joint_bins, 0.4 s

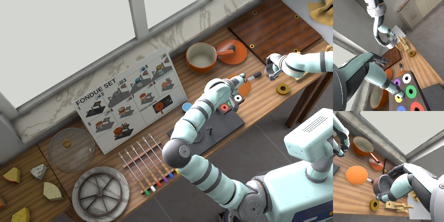R joints 147 53 -116 109 -107 70 -112, 525 -73 250, 0 0 -100, 100 -7 0, 50, tips 13 7 105, 18 69 105, 3 70 105. L joints -41 143 66 109 138 -33 -1, 489 89 243, 11 -17 -98, -53 83 -20, 81, tips 13 10 103, 18 -89 104, 3 -90 105. Torso joints 184. Base. Camera -144 516 1558, 43 -9 -90, -30 -95 -5

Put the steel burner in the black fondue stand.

128 126 128 127 129 129 127 113 128 128 128 128 128 128 128 128 128 127 126 129 128 129 128 126 255 128 128 128 128 128 128 128 128 128 128 132 147 148
